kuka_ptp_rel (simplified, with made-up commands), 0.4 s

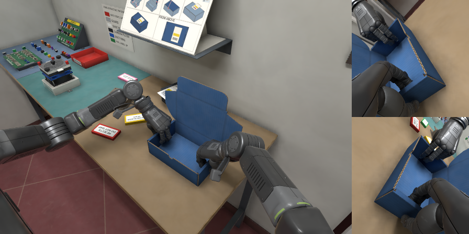R joints 85 39 -93 85 107 -48 -52, 533 -104 36, 14 0 -99, 8 100 2, 8, tips 17 36 123, 23 58 125, 6 59 124, -10 42 52, -23 42 51. L joints 53 24 -36 79 73 -85 -62, 542 118 33, 14 1 -99, 2 100 1, 8, tips 14 -32 123, 23 -55 124, 6 -55 123, -10 -44 54, -22 -41 51. Torso joints 251. Base. Camera 121 -313 643, 59 49 -64, 62 -79 -3

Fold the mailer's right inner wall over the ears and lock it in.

R: PTP_REL {A1 1.34, A2 2.32, A3 1.31, A4 2.25, A5 3.18, A6 0.30, A7 -1.11}
R: GRIP(22.0)
R: SET_thumb({thumb_x -0.6, thumb_y -9.0, thumb_z 0.9})
R: SET_index({index_x 0.1, index_y 7.1, index_z 0.6})
R: SET_middle({middle_x 0.0, middle_y 6.3, middle_z 0.6})
R: SET_ring({ring_x 0.3, ring_y -1.6, ring_z 3.2})
R: SET_little({little_x 0.5, little_y -1.5, little_z 1.9})
L: PTP_REL {A1 0.54, A2 0.70, A3 2.44, A4 1.27, A5 3.23, A6 -1.24, A7 0.65}
L: GRIP(22.2)
L: SET_thumb({thumb_x 0.6, thumb_y 7.4, thumb_z 0.2})
L: SET_index({index_x 0.6, index_y -9.4, index_z 1.1})
L: SET_middle({middle_x 0.0, middle_y -8.4, middle_z 1.6})
L: SET_ring({ring_x 0.0, ring_y 0.1, ring_z 3.2})
L: SET_little({little_x 0.1, little_y 0.5, little_z 2.6})
SET_torso({t1 1.4})
